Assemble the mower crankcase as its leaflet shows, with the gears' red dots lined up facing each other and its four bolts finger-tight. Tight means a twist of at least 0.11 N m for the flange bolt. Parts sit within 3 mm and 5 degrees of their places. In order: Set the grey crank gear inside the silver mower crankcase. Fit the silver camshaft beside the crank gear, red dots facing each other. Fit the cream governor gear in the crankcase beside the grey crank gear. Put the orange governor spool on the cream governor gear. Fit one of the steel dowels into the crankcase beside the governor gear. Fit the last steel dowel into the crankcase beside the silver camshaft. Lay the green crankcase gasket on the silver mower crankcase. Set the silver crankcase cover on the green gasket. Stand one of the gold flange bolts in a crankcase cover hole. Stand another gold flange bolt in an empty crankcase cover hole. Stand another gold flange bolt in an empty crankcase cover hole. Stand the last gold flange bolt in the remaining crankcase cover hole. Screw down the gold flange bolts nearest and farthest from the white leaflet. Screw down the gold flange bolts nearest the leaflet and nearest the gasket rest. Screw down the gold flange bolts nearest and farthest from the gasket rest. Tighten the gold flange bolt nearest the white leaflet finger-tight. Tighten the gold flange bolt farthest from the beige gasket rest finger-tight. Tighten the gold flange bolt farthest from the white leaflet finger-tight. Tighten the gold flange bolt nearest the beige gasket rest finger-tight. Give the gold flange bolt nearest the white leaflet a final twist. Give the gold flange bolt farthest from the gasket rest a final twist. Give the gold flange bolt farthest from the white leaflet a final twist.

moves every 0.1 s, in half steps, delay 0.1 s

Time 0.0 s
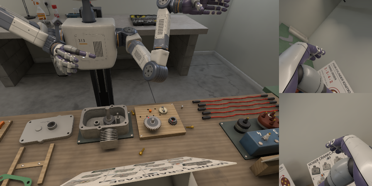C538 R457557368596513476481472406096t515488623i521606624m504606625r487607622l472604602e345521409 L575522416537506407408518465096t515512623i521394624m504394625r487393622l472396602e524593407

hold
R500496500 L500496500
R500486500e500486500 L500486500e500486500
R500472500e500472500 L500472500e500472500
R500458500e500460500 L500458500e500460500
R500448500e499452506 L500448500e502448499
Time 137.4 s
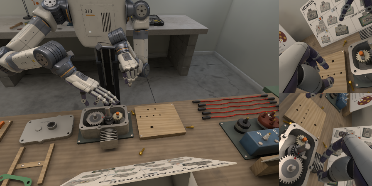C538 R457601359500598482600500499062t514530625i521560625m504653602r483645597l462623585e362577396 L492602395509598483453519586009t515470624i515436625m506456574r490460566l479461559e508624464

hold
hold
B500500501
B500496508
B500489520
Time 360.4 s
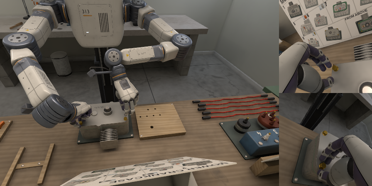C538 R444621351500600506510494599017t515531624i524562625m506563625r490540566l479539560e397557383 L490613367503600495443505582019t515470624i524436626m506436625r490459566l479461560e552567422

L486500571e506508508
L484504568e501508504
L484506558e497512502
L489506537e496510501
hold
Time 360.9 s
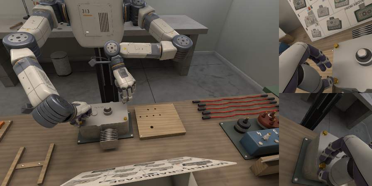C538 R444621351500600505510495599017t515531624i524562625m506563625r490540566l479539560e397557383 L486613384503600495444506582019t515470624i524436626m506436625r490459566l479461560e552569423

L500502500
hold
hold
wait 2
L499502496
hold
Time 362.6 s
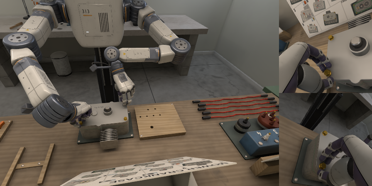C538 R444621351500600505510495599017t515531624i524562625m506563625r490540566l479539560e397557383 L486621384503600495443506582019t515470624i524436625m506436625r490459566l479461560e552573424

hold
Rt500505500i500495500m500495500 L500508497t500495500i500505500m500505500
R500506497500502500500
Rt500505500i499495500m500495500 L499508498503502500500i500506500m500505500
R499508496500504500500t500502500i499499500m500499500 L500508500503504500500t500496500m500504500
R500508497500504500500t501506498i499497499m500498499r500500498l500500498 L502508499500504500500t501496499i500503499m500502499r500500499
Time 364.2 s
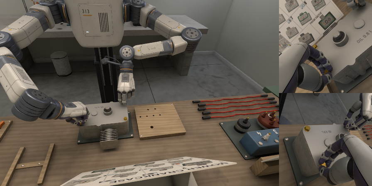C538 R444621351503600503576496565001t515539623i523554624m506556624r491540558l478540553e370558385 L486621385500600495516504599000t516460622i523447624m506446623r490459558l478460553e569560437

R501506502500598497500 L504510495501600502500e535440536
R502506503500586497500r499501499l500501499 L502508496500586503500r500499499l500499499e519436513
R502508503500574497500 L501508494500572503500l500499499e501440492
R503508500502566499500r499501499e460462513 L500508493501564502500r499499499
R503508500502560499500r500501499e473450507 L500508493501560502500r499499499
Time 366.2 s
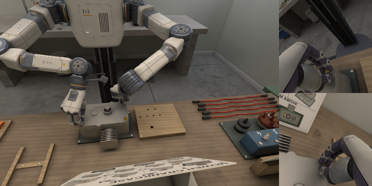C538 R445621352499600495474495404000t516541622i523555624m506555624r490543556l477542551e369566387 L487621383497600504542505409000t515460622i524446624m506446623r490457556l477458551e547554414

hold
hold
R499504496t500501500i500499500m500501500r500500501 L498506501t500498500i499499500m500499501r500500501l501500501
R499500496t499496501i500502500m500503500r500499504l501499503 L500502503t500502501i500496501m500496501r500501504l501501504
R499498496t499491502i500506501m501506501r500497507l501498506 L498500501t500508502i501492501m500492502r500501505l502502506
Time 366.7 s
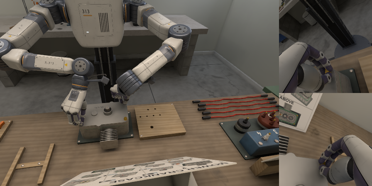C538 R445621352498600495473494404000t516541622i524555625m506556624r490542556l478542551e369566387 L487620383497600504541505409000t515460622i523446624m506446623r490457556l477459551e547554414

R499496496t499490502i500507501m501507501r500497507l501499506 L498498501t500509502i500492502m501492502r500503507l501501505
R499496498500494500500r500499506l500499505 L498498501502494499500i500494501m501494501r500502507l501501505
R500498500500482500500l501499503 L500498500502482499500r500501505
R500500500500452500500 L503500500499450498500m500499500
R500500500500420500500e425470518 L503500500499420498500e566498549
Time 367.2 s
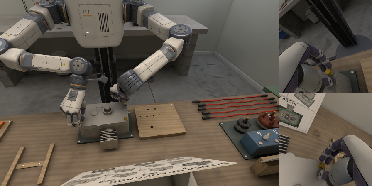C538 R445620351499600495488495401017t515531624i524562626m507563625r490540566l479539559e365565388 L486620383497600504555505416017t515469625i524437626m507437625r490460566l479461559e550555416

R496500501500400500500 L504500502500400500500
R496500501502394499500 L502500503500396500500e577494571
R496500501502396499500 L502500503498396501500
R497502500500402497500e458444513 L501498502498402501500e563480568
R499500498500414497500 L501500502500414503500
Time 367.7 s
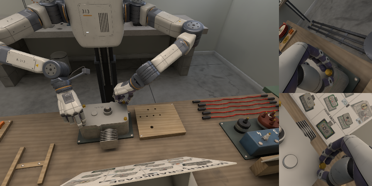C538 R444620352502600496568496427017t515531624i524563626m507563625r490540566l479539560e348554393 L487620384496600501599504488017t515469625i524437626m506437625r490460566l479461560e567553433

R497500495500430497500 L500498500500428503500e532470539
R498500494500440497500 L500500500498438501500
R498500494500442497500 L500500500498442501500e514460517
R498500497500442500500e513506494 L498500501500442500500
R500498497499442498500 L500500503500444500500
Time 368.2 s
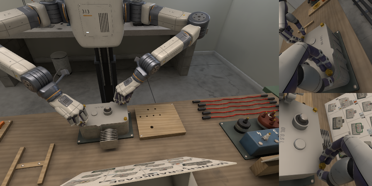C538 R444620351504600499596495474017t515531624i524563626m507563625r490540566l479539560e349548392 L487620384496600498590505543017t515469625i524437626m506437625r490460566l479461560e573544439

R503500500499442498500 L498500504500444500500
R501502502502438499500 L500502503500440500500
R502500499500432500500e543528485 L497500500500432500500
R500500497500426500500 L499500498500426500500
R500500497500416500500 L499500498498414501500
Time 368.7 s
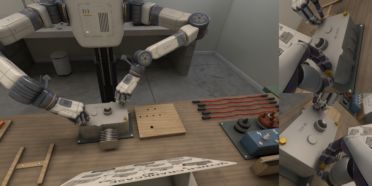C538 R444620351505600501597495523017t515531624i524563626m507563625r490540566l479539560e354555390 L486620384497600497560504580017t515469625i524437626m506437625r490460566l479461560e574548441

R500502497500404500500e600510469 L499500498497404500500e465556461
R503502498500396500500 L496500498497396500500
R502500496498396501500 L498500497499396498500e428552426
R503500498500396503500 L498500497502394499500
R502500499500402503500 L497500500502400499500e413550432
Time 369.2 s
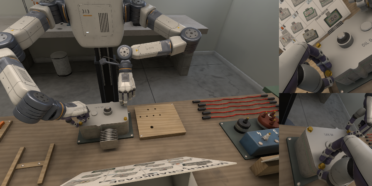C538 R444620350504600505539494592017t515531624i524563626m507563625r490540566l479539560e385558383 L486620384501600495471505595017t515469625i524437626m506437625r490460566l479461560e560565428

R502500499500432503500 L497502502500432497500
R499502498 L498504501500470497500
R497506500 L500508500
R497510500 L498510501
hold
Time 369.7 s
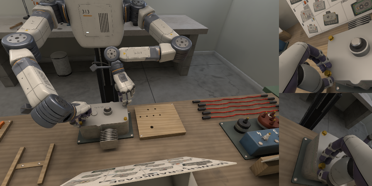C538 R444621351501600506510494599017t515531624i524563625m507563625r490540566l479539560e396557383 L486621384503600495443505582017t515469625i524437626m506437625r490460566l479461560e552570423

L502508499
R500506497
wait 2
Rt500505500i500495500m500495500 Lt500494500i500506500m500505500
hold
R500506497500502500500t500505500i500494500 L502508499502502499500m500505500
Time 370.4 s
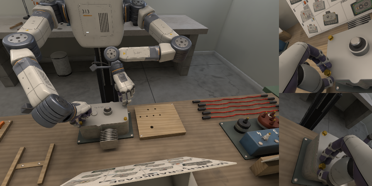C538 R444621351501600506510494599014t515533624i524561626m507561625r490540566l479539560e396557383 L486621384503600495444505582013t515467625i524439626m506439625r490460566l479461560e552570423

R500508497t500503499i500498499 L502508499502504499500t500495499i499503499m500502499r500500499
R500508497500504500500t500507498i499496499m500497499r500501498l500501498 L500508497t501490497i499505498m500504498r500500497l500500498
R500508497500504500500t500509497i499496498m500496498r500500497l501500497 L500508497500504500500t501490497m500505498l501500497
R499506498500506500500l501500497 L500508497500508500500r500500497
R500508500500510500500m500498499r500500497l501501498e486494498 L502510496502512499500r500500497l501499497
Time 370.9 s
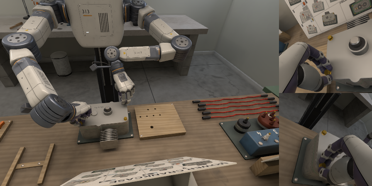C538 R444621350501600505513495599002t515539623i523555624m506557624r490540564l479539557e395557383 L486620384503600495446506584001t514461623i523446624m506444624r490460564l479461557e553569423

R502508499500518500500r500500497l501501498e477494499 L502508496502518499500r500500497
R501506502500530500500i500499500l500500498e464506498 L505508497500528500500r500500497l500500498
R501506502502556499500r499500497l500500498 L505508497500556500500r500500497l500500498
R501506502502582499500l500500498e398510508 L505508497502582499500l500500498e570456554
R500506503502598499500r500501497l500501498 L505508497502598499500r500499497l500499498e576448566
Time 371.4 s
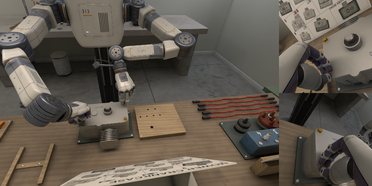C538 R444621350502600504543495590001t515539623i524554624m506555624r490540560l479540554e382558383 L486621384502600495474505597000t516460623i523446624m506446624r490460559l478460554e562563430

R500506503502600499500r500501498l500501498 L505508497501600502500l500499498e566446566
R501508502502600499500r500501498l500501498 L505510494501602502500e553448558
R501508502502598499500r499501499 L504508495501598502500r499499499l500499498e532442536
R501506502500584497500l500501499 L503508493501586502500e518442515
R502506503500572497500r500501499 L501508494500572503500r499498499e503434493
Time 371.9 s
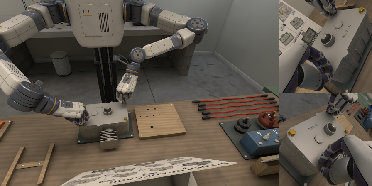C538 R443621351504600501596496527001t515539623i524554624m506556624r490541557l477541551e356555390 L487621385498600497556504583000t516459623i524447624m506446623r490459557l477459551e574548441

R504508502502562499500r500502499e462466512 L500508493500562503500e488432472
R504508499502558499500e477454506 L499508491500558500500e477436467
R504508499500552500500e491474501 L499508491500552500500e484474477
R503508500500550500500e494456499 L499510491500548500500e495520489
R503508500500548497500e499452496 L497510492501548502500e499552498
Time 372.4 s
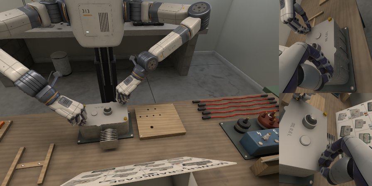C538 R443621351504600498597496477000t515540622i524554624m506556624r490543556l477542551e350546391 L487620385496600498589504545000t517459623i524447624m506447623r490457556l477458550e571538437

R504508499500548497500e497484500 L498510494501550502500e495562496
R506508501502552499500e490530507 L497510495501554502500e489556488
R504508499500556500500e490558510 L495510496500558500500e482540478
R504508499500560500500e495572511 L492510496501562502500e474528467
R503508498500574500500 L493510497501576502500
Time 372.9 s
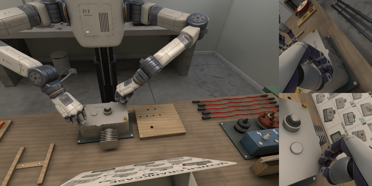C538 R444621352503600497577495437000t515541622i524554624m506556624r490543556l477542551e348551393 L488620384496600499600504501000t516459623i524446624m506447623r490457556l477458550e569549434

R505508497499590498500 L493510497501590502500
R507506495497598500500 L493510497501598502500e431520429
R505506497497602500500 L493510497502602499500e421510426
R504506495498602501500 L493510500502602499500e416506429
R504506495500594500500 L494508502502594499500e421504440
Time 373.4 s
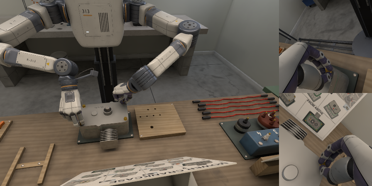C538 R444621352501600495509495401000t515541622i524555624m506556624r490543556l477542551e361563389 L487620383496600503571504430000t515459623i524446624m506446624r490457556l477458550e553552418

R504506495498564501500 L497508502503564500500e446502462
hold
R498506497
hold
hold
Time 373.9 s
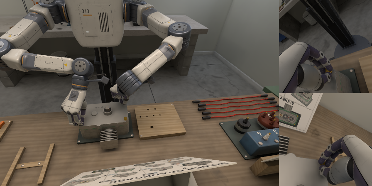C538 R445621352499600494474494404000t515541622i524555624m506556624r490543556l477542551e369566387 L487620383497600504542505409000t515459623i523446624m506447623r490457556l477458550e546552414

R499504496t500501500i499500500m500500501l501500500 L500506503m500499500l501500501
R499500496t500497501i500502500m500502500r500498503l501499503 L500502503t501501501i500498501m500496501r500501503l501501503
R499498496t499492502i500506501m500506501r500499506l501499504 L500500503t501507501i500493501m500493501r500501505l502502506
R499496496500500500500t499490502i500507501m500507501r500498509l501497506 L500498500500500500500t500510501i501492501m500492501r501503507l501501505
R500496497500494500500r500498507l501499505 L500498500500496500500t500508501i500493501m501494501r500502507l501501505
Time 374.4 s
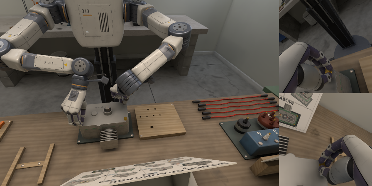C538 R444620351498600495473494404008t515536623i524559625m506560624r490542560l478541554e369565387 L487620383498600505542505409006t515463624i524442625m506442624r490458560l478460555e546552414

R502498499500484500500l501499504 L500500500500484500500r500501505l501501504
R497500500500452500500 L500500500500450500500i500499500
R498500501500418500500r500500501e424470517 L501500502500418500500e563500548
R496500501500400500500 L502500503500400500500
R497500502500396500500 L502500503498396501500e579490571
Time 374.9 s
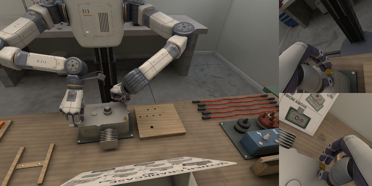C538 R444620351500600495513495401017t515531624i524563625m506563625r490540566l478539559e357561390 L487620383497600504574505432017t515469625i524437625m507437625r490460566l479461560e557552422

R496500501502398499500 L501500502498398501500
R497502500502400499500e459444512 L501498502498402501500
R498500497500414497500 L500498500500414503500
R497500495500430497500 L500498500500428503500e532466539
R497500495500438497500 L500500500498436501500
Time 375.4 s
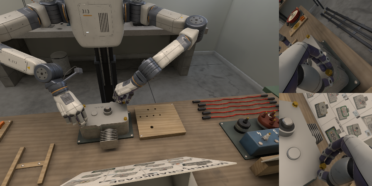C538 R444620352503600497581496442017t515531624i524563625m506563625r490540566l479539559e347549393 L487620384495600500600505508017t515469625i524437625m507437625r490460566l479461560e570547436

R498500494499444498500 L498500501500442500500e510454510
R499500496499446498500e514502492 L498500501500448500500
R500500497500450500500 L498500501500450500500e500458500
R500500500502452499500 L500500503500452500500
R501500502502448499500 L498500501500450500500
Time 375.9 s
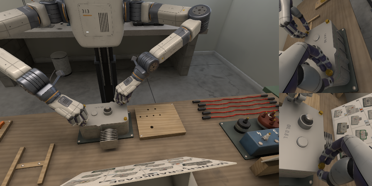C538 R444620351505600498598495481017t515531624i524563625m506563625r490540566l479539559e349549392 L487620384496600498587504549017t515469625i524437625m507437625r490460566l479461560e572538438

R502500499500440500500e534530489 L498500501500442500500
R502500499500432500500 L498500501500432500500
R502500496500422500500 L500500497498422501500
R500502497500410500500e586512469 L500502497498410501500e478562479
R502500496500402500500 L498500497497400500500
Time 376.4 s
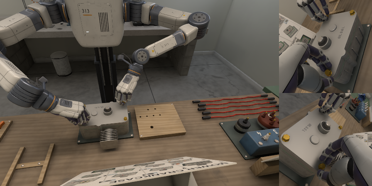C538 R444620351505600502591494542017t515531624i524563625m506563625r490540566l479539559e363557387 L487620384498600496543504590017t515469625i524437625m507437625r490460566l479461560e572551439

R502500496500396500500 L496500498499394498500e439552430
R500502497498396501500 L496500498500396500500
R500500497498394501500 L496500498502396499500e413548424
R502500499500412503500 L498502501500410497500
R502500499500448503500 L497502502500448497500
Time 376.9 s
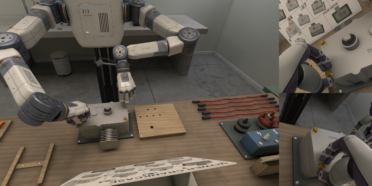C538 R444620350503600506524494597017t515531624i524563625m506563625r490540566l479539559e393557383 L486620384501600495456505590017t515469625i524437625m507437625r490460566l479461560e554564423

R499504498 L498506501
R497508500 L498508501
R500508500 L498510501
R500506500 L500508500502500499500
hold
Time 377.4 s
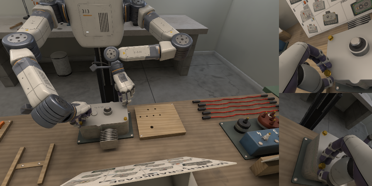C538 R444621351501600506510494599017t515531624i524563625m506563625r490540566l478539559e397557383 L486621384502600495444505582017t515469624i524437625m507437625r490460566l479461560e552566421

hold
Rt500504500i500497500m500497500 Lt500496500i500503500m500503500
R499506496498502501500t500505500i500495500m500495500 L502506499500502500500t500494500i500505500m500505500
Rt500505500i500495500
R500508497500504500500t500501500i500499500m500499500 L502506499502504499500t500498500i499501500m500501500
R499508498500504500500t501506498i500497499m500498499r500501498 L500508497502504499500t501493498i499503499m499503499r500500499l500500499
